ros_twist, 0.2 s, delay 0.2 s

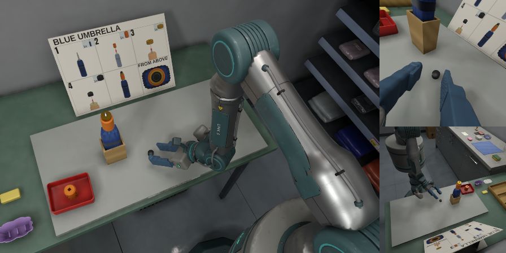R 558 -27 74, 75 26 -61, 30 -95 -3, 43. Base. Camera 218 310 1015, 30 -43 -85, -69 -72 12

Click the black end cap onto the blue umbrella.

twist: {linear: {x: 0.000, y: 0.000, z: 0.000}, angular: {x: 0.00, y: 0.00, z: 0.00}}
gripper: {position: 0.043}
cmd_vel: {linear: {x: 0.000, y: 0.000}, angular: {z: 0.00}}
